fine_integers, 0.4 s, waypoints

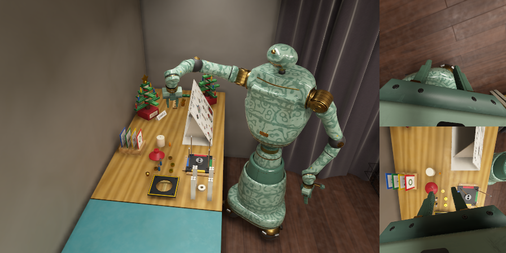R 487 -456 1140, -17 -18 -97, -74 67 1, 41. L 24 339 496, -5 19 -98, 100 2 -4, 54. Base. Camera 1509 538 1954, -63 -53 -56, -64 76 0
48737,-45560,113967,11808,-26574,1357,4101,2434,33922,49594,-20844,-21117,-1561,5381,0,0,0

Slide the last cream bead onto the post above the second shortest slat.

48747,-45551,113968,11817,-26585,1367,4101,2444,33918,49590,-20841,-21115,-1563,5381,801,1133,2156
